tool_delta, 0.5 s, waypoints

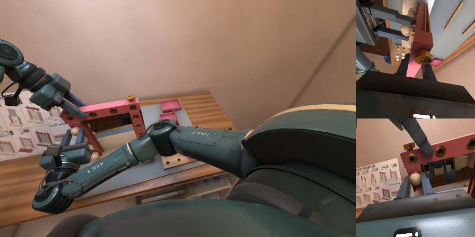R -349 365 309, -28 0 96, 96 1 28, 27. L -322 308 357, 41 90 13, -29 -1 96, 31. Base. Head -35 44. Camera 605, 0 69 72, 100 0 0

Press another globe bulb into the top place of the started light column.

R498500498501500499513 L504499512501501500469 B500500500
